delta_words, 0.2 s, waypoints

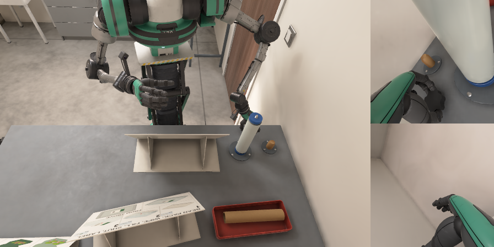R -38 498 513, 99 -11 -11, -14 -39 -91, 96, tips 15 -12 123, 21 106 124, 4 106 125, -13 107 122, -28 104 102. L 376 957 677, 1 100 0, -90 1 44, 39, tips 15 -20 124, 24 -73 125, 6 -74 125, -9 -40 65, -22 -39 59. Base. Camera 987, 3 80 60, 100 -4 0

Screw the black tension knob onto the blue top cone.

R right 0 tipaway 0 L up 1 close 15t505456482i497522494m499521492r500500497l501499497 B500500501
